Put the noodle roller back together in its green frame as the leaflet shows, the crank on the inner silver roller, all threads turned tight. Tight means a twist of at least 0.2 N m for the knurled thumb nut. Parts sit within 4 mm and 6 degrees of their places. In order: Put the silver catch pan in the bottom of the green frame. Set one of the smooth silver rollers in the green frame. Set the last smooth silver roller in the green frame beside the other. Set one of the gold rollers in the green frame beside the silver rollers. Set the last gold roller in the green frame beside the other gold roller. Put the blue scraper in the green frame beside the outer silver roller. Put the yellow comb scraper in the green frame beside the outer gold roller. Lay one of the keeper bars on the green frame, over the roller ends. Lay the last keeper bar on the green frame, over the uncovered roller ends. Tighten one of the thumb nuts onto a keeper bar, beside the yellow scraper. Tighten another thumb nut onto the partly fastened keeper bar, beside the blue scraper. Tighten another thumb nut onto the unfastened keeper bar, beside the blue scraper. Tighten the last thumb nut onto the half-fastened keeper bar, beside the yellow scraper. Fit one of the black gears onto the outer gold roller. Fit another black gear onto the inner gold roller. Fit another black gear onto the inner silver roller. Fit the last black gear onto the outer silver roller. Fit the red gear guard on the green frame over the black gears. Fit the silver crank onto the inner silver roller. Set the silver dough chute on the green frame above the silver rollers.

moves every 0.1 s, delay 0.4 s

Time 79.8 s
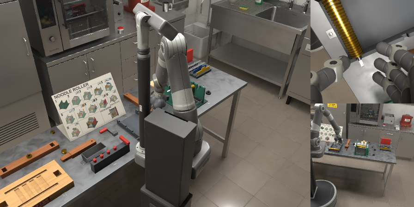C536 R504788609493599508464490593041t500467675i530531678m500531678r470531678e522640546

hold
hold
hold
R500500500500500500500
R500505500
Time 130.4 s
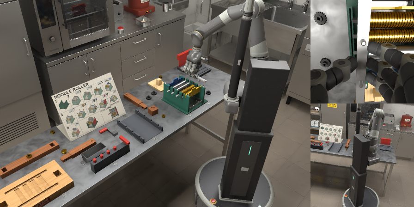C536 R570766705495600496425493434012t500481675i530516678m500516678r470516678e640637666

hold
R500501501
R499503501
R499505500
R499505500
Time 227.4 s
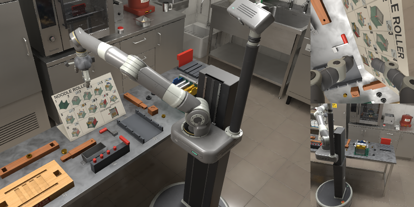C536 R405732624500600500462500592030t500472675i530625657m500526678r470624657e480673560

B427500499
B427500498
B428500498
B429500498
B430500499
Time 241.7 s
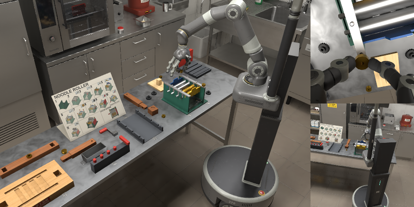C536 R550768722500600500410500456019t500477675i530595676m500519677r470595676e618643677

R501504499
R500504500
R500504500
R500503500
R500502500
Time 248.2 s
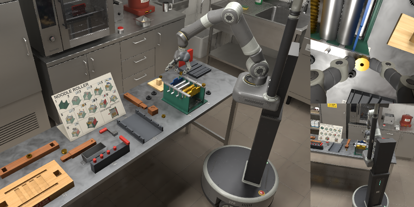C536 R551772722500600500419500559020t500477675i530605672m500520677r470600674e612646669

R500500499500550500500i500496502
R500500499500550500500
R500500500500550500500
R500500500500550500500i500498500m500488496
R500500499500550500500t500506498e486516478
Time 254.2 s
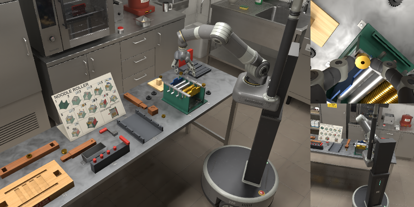C536 R551772721500600500600500490025t500475676i530598676m500523678r470598676e595663642

R501499500500450500500i500515491r500520487
R500500500500450500500i500513490r500515489
R500500500500451500500i500512490r500510492e510491516
R500499500500451500500i500508493r500506495
R500500500500451500500i500510491r500504497
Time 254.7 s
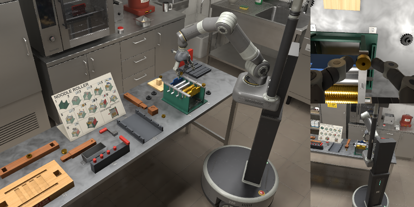C536 R551772722500600500567500575030t500472676i530606671m500526678r470606671e603653654

R500500501500450500500r500502498
R501500500500450500500i500505496r500501499
R501499500500451500500i500505496
R500499500500451499500
R500500500500451499500i500502498r500504496
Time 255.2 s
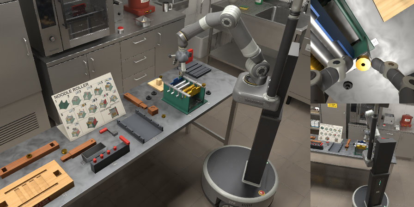C536 R551772722500600501477499597031t500472676i530619662m500526678r470624658e609648664

R500500500500450500500
R500500500500450500500t500505500m500496500r500503497e505498510
R500500500500451500500t500504499i500501499m500495499
R500500500500454500500t500511497i500499501m500484495r500500499
R500500501500471500500t500503499i500502498m500497499r500503497
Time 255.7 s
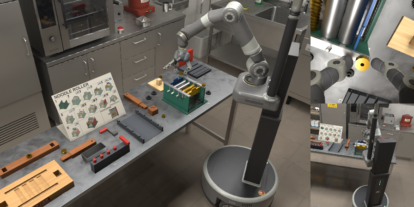C536 R551772722500600501407500537031t500472676i530623658m500526678r470622660e614645672

Rt500509497i500499500m500489496r500501499
R500499500t500512496i500495504m500482493r500498501
Ri500492506m500483493r500495504
R500499500500504500500i500494505m500484494r500494505
R500499500500521500500t500511497i500496503m500485495r500496503
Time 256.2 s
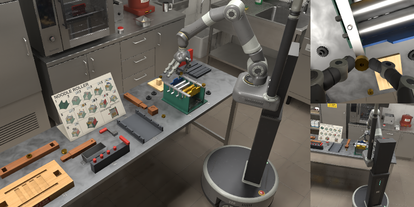C536 R551772722500600500410500457021t500476675i530622660m500520677r470619662e617644677

R500499500500540500500t500510497i500498501m500486495r500497502
R500499500500549500500t500509497m500487496
R500500500500550500500t500508497m500488496r500498501e492503486
R500500500500550500500t500507498i500496502m500490497r500498501
R500500500500550500500t500506498i500494503m500491497r500497502
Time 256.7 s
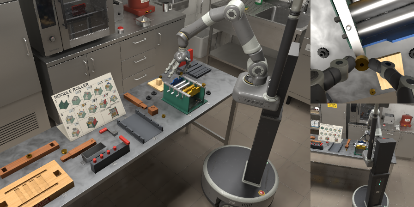C536 R551772722500600500405500469020t500477675i530610669m500520677r470611668e617644677

R500500500500550500500t500505498i500494503m500492497r500496502
R501500500500550500500i500494503m500493498r500496502
R501500499500550500500t500504499i500494503e491505484
R501500499500550500500i500494503r500496502
R501500499500549500500i500495502m500491497r500496502
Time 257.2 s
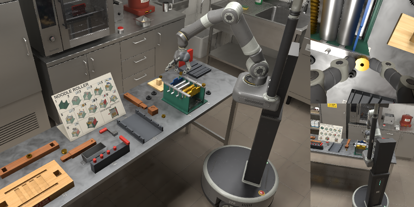C536 R551772722500600500420500560020t500477675i530605671m500520677r470607671e613646670

R501500499500549500500m500492497r500496502
R501500499500550500500r500497501e488510480
R500500498500550500500t500503499i500501500m500493498
R500500498500549500500i500502499m500494498r500498500
R500500499500550500500i500503499r500500499
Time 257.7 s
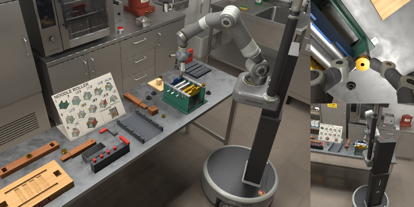C536 R551772722500600500503500600021t500477676i530597676m500521678r470601674e608649662

R500500499500550500500i500503499r500501499
R500500498500549500500t500502499i500502499m500494498
R500500498500550500500t500501500i500499500m500498500r500500501
R500500499500543500500t500499500i500498501m500501500r500499501
R500500499500507500500t500498500i500498501m500502500e497505495
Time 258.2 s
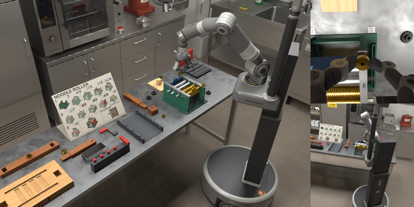C536 R551772722500600500584500555021t500477676i530597675m500521678r470597675e601655651

R500501500500469500500t500497500m500503500
R501500501500452500500t500497500
R501499502500450500500
R500500500500450500500t500498500i500513492r500513493
R500500500500450500500i500517490r500519489
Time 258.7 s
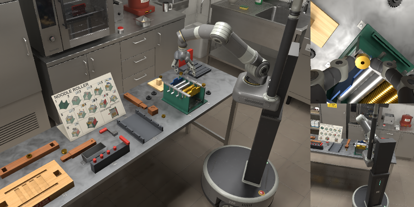C536 R551772721500600501599500490024t500476676i530597675m500524678r470598675e595663642

R500499500500450500500i500516490r500519488
R500499500499450500500t500499500i500514491r500515489
R501500500500450500500i500511492r500510492
R500500501500451500500i500509493
R500499500500451500500r500503497e508494514
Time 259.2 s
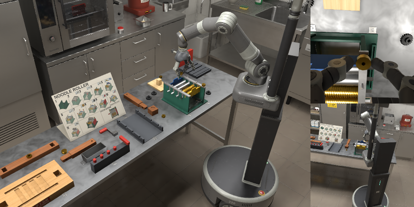C536 R551773722500600501567500575029t500473676i530606670m500525678r470608670e603653654

R500500500500451500500i500503497
R501500499500451500500r500501499
R501500500500450500500
R500499501500450500500i500501499
R500500500500451499500
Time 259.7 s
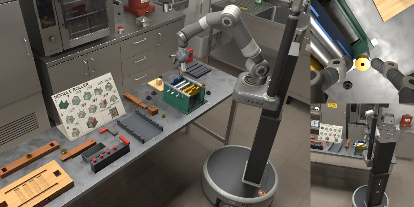C536 R551772722500600500477500597030t500472676i530623659m500526678r470623658e609648664

R500500500500451499500
R500500500500450500500t500504500m500496500
R500500501500450500500t500503499i500499501m500495499
R500500500500455500500t500511497i500495505m500484495r500495504
R500499500500472500500t500503499i500501500m500496499r500501500
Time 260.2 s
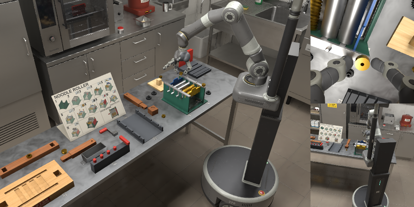C536 R551772722500600500407500537030t500472676i530624657m500526678r470624657e614645672

Rt500509497i500496504m500487495r500496504
Rt500514495i500495504m500479492r500493506
Ri500491507r500492506
R500499500500504500500i500492506m500480492r500492506e498501496
R500499500500521500500t500512496i500494504m500482493r500492506e496502492
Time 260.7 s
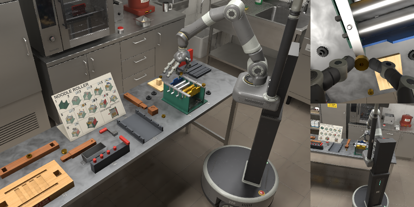C536 R551772722500600501410500457022t500475675i530623659m500521677r470622659e617644678

R500499500500540500500m500483494r500492505
R500499500500549500500t500510497i500500499m500485495r500492505
R501499500500550500500r500492505
R501500499500550500500t500509497i500504498m500486495r500492505
R500500499500550500500t500508497m500487495r500492504
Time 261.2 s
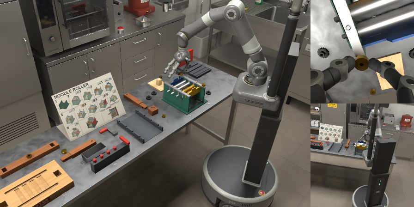C536 R551772722500600500405500469020t500476675i530608670m500520677r470613666e616644676

R501499500500550500500t500507498m500488496r500496502e491504485
R501500499500550500500t500506498m500489496r500498501
R501500499500549500500i500499500m500490496r500497501
R501500500500549500500t500505499m500490497r500497501
R501500499500550500500t500504499i500497501m500490497
